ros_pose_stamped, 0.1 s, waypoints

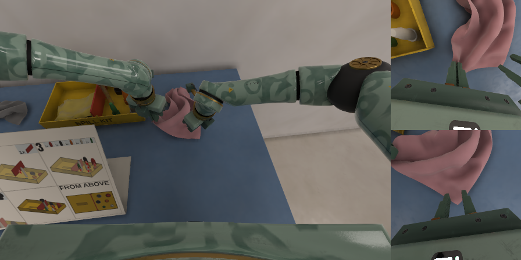R 477 3 53, 21 21 -95, 69 -72 -1, 28. L 494 145 82, 13 -3 -99, -32 -95 -1, 2. Base. Head 0 57. Camera 111 0 593, 54 0 -84, 0 -100 0
right_pose: {position: {x: 0.4771, y: 0.0028, z: 0.0529}, orientation: {x: -0.917, y: -0.369, z: -0.140, w: 0.059}}
right_gripper: {position: 0.0280}
left_pose: {position: {x: 0.4937, y: 0.1454, z: 0.0816}, orientation: {x: 0.984, y: -0.163, z: 0.067, w: 0.006}}
left_gripper: {position: 0.0020}
base: {forward: 0.0000, left: 0.0000, turn_left: 0.000}
head: {pan: -0.001, tilt: 0.998}

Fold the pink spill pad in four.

right_pose: {position: {x: 0.4770, y: 0.0031, z: 0.0516}, orientation: {x: -0.918, y: -0.367, z: -0.136, w: 0.057}}
left_pose: {position: {x: 0.4937, y: 0.1455, z: 0.0817}, orientation: {x: 0.984, y: -0.162, z: 0.067, w: 0.006}}
left_gripper: {position: 0.0039}
base: {forward: -0.0002, left: 0.0001, turn_left: 0.000}
head: {pan: 0.007, tilt: 0.994}
